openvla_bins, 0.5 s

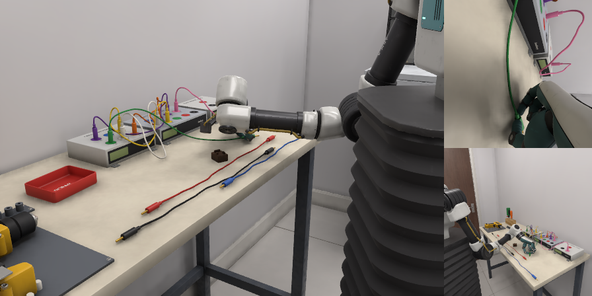R 71 -27 1246, 55 64 53, -48 -28 83, 1, tips 17 34 106, 19 57 107, 7 44 67, -10 41 59, -21 40 54. Base. Camera 390, -1 -94 -33

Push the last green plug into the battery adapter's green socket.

123 119 127 125 125 142 0 130 135 124 130 121 124 128 128 126 128 129 127 128 129 126 128 128 128
